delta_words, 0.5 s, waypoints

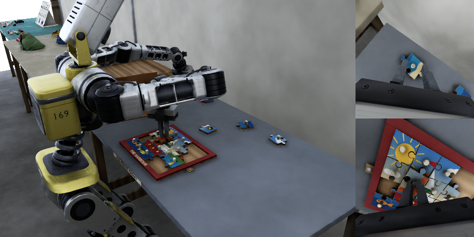R -81 643 1178, 0 100 0, 95 0 -30, 10. L 28 632 1725, 28 87 41, 82 0 -57, 34. Base. Camera 1486, -2 44 90, 100 4 0

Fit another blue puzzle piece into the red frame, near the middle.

R down 2 tipaway 0 close 10 L down 18 away 2 B500500500
